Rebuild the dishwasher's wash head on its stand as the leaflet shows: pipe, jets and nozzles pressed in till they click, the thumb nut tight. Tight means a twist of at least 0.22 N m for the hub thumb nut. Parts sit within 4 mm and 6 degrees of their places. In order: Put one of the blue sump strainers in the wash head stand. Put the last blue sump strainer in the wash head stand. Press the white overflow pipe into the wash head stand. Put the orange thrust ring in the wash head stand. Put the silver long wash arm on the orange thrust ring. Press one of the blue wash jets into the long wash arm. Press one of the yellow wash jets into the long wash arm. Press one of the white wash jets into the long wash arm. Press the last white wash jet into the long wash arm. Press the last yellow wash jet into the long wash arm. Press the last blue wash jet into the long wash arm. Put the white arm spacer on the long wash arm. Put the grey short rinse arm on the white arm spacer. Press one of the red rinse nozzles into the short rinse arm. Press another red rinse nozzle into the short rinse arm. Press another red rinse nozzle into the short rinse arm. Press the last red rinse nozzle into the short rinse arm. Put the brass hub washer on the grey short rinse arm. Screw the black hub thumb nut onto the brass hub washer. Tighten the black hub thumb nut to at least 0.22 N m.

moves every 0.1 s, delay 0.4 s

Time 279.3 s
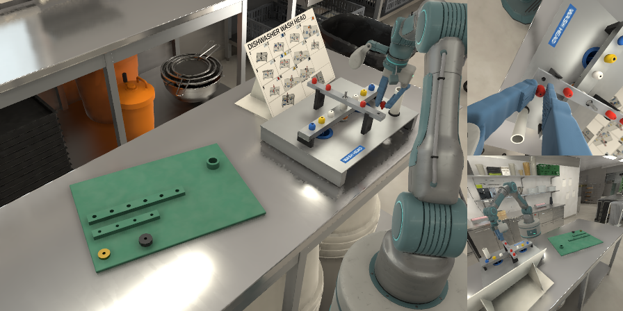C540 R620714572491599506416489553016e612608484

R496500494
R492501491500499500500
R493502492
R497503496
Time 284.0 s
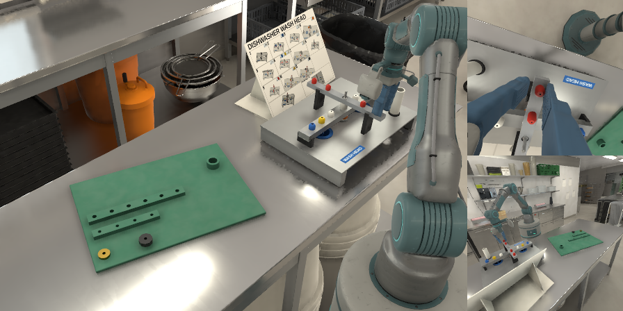C540 R618720567492599493428489431029e611612487

R473482484500506500500
R462487478499508500500
R455493474499510500500
R452497473500510500500
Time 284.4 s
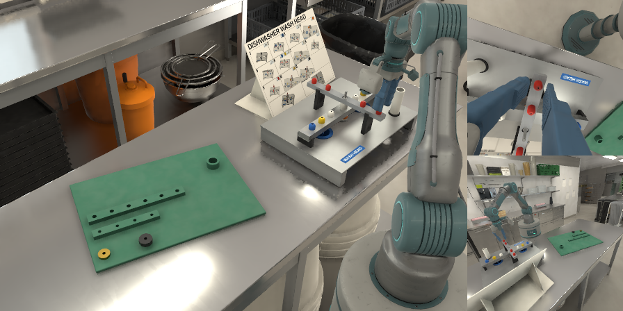C540 R617714566492599493428489432029e610609485

R452500473500510501500
R452502473499511501500
R452504473499511501500
R451505473500510501500
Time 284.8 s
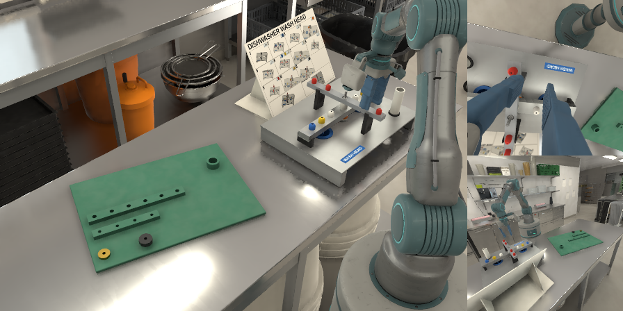C540 R602709558492599493420489440039e604602477

R451505473500510501500
R452506472500511501500
R453507473500511501500
R453508473500510501500
